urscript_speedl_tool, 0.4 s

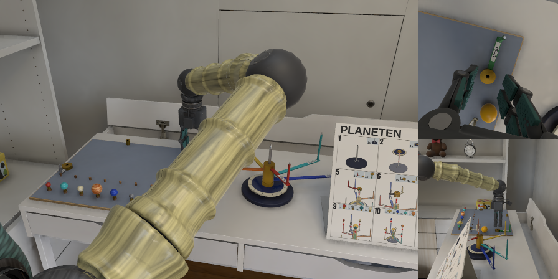R -54 599 1097, 1 100 0, 96 -1 -28, 47. Camera 669, 0 46 89, 100 0 0

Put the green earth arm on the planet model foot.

speedl(in_tool([-0.001, -0.001, 0.095, 0.00, 0.00, 0.00]), a=5)
rq_move(147)
